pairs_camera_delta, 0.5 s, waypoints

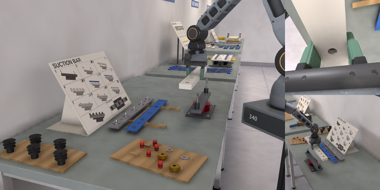R 237 -86 1226, 0 97 26, -94 -9 34, 48. Base. Camera 416, 0 -96 -27

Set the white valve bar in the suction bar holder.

position x=+39 y=+17 z=+17 rotation rx=+0.1 ry=+0.2 rz=-0.2 grip=-10 | base forward=+0 left=+0 turn_left=+0.0
